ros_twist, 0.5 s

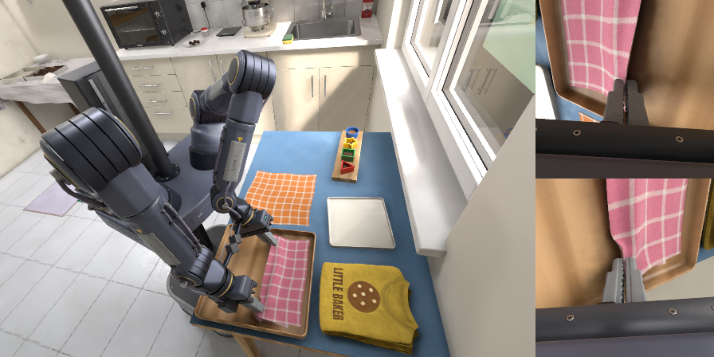R 454 -213 28, 48 15 -87, 83 26 50, 2. L 397 -28 29, 48 15 -87, -83 -26 -50, 2. Base. Camera 679 -377 716, -43 59 -68, 86 49 -12

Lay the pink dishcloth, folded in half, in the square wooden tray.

right_twist: {linear: {x: 0.000, y: 0.001, z: -0.001}, angular: {x: 0.00, y: 0.00, z: 0.00}}
right_gripper: {position: 0.022}
left_twist: {linear: {x: 0.001, y: 0.000, z: -0.001}, angular: {x: 0.00, y: 0.00, z: 0.00}}
left_gripper: {position: 0.020}
cmd_vel: {linear: {x: 0.000, y: 0.000}, angular: {z: 0.000}}
